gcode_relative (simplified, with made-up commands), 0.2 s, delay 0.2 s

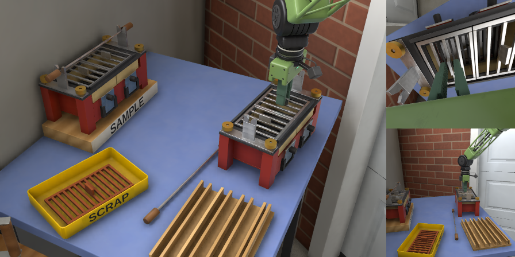R 923 -164 118, 0 0 -100, -57 82 0, 15. Base. Camera 66 416 797, 74 -29 -60, -35 -93 1

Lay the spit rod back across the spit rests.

G91 G1 X-5.2 Y20.7 Z25.8 A0.0 B0.0 C-7.9 S24.4
